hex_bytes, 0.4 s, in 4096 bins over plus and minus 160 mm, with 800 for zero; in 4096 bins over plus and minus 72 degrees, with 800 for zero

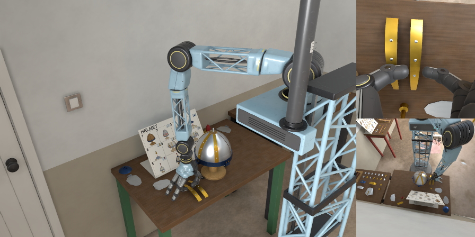R -7 1172 1309, 4 100 -6, -82 0 -57, 25, tips 0 -25 158, 30 124 157, 0 23 160, -30 125 157. Base. Camera 1200, -3 49 87, 100 6 0

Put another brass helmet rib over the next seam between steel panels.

7FE803807800800800E7280083F7FF8008008008007BF801800800800800800800
